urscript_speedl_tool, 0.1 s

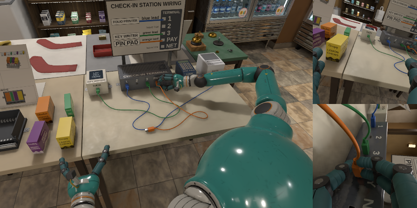R 30 663 912, -94 24 23, -24 -97 1, 6, tips 0 -25 150, 12 -4 136, -12 0 141. L -223 582 373, -24 11 96, 94 -21 26, 126, tips 0 75 145, 12 -74 147, -12 -74 147. Base. Camera 721, 2 67 74, 100 -3 0

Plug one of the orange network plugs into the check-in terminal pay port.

speedl(in_tool([-0.027, 0.007, -0.007, 0.05, 0.33, 0.03]), a=5) # right
rq_move(255) # right
set_thumb([0.000, 0.000, 0.000]) # right
set_index([0.000, 0.000, 0.000]) # right
set_middle([0.000, 0.000, 0.000]) # right
speedl(in_tool([0.000, 0.000, 0.000, 0.00, 0.00, 0.00]), a=5) # left
rq_move(0) # left
set_thumb([0.000, 0.000, 0.000]) # left
set_index([0.000, 0.000, 0.000]) # left
set_middle([0.000, 0.000, 0.000]) # left
set_base([0.000, 0.000, 0.00])
